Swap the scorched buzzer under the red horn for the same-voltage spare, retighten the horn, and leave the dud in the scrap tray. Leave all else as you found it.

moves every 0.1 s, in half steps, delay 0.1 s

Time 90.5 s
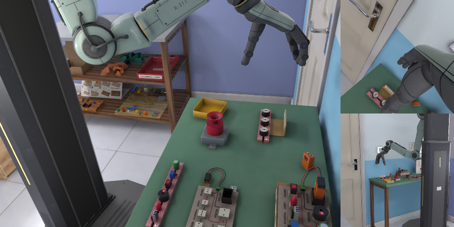C533 R563587442502600501600499492115t519487648i527625649m505626650r484626645e451560430

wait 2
Ri501500500m501500500r500488501
Ri502500500m502500500r500451492
Ri503500500m502500500r502430465
Rm502500500r503439437
Rr504471444
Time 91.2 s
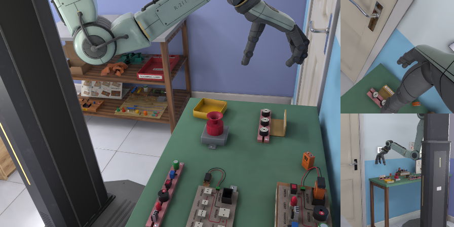C533 R563587442502600501600499492115t519487648i529625649m506626650r483594644e451560430

hold
Rr500500491
hold
B496500496
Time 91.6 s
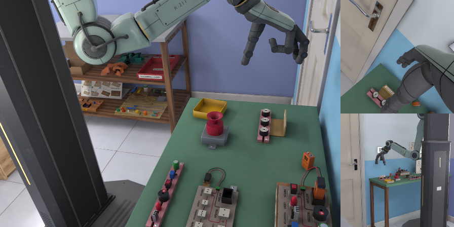C533 R563587442502600501600499492115t519487647i530625649m508626650r487549581e451560429

B485500485
B471501470
R494496501 B459502457
R493494500 B453502452
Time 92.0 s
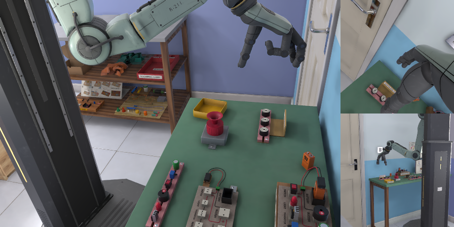C533 R559588438501600501599499487115t519487647i530625649m508626650r487549580e446560431

B451502451
B455502454
B463501462
R503502500 B475501475
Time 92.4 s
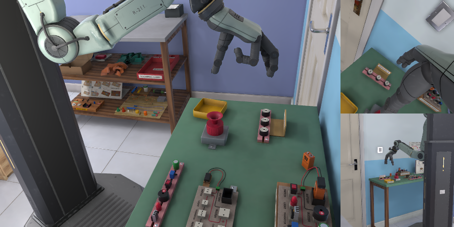C533 R541587429502600501597498475115t519487647i530625649m508626650r487549580e427560438

B489500488
R503504500
R506504499
hold
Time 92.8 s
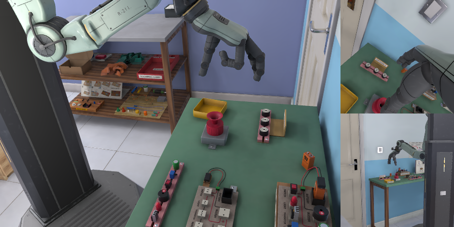C533 R532587426502600501595498468115t519487647i530625649m508626650r487549580e421560441

hold
hold
hold
hold
